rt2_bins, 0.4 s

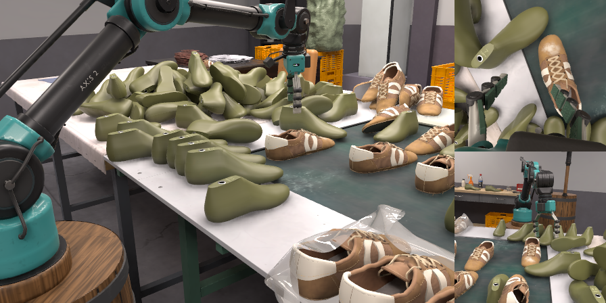R 693 700 125, 1 17 -99, 20 -97 -16, 94. Camera 740 -648 415, -18 93 -31, 98 18 -4

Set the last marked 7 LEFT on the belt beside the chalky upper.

0 126 160 128 142 134 73 48
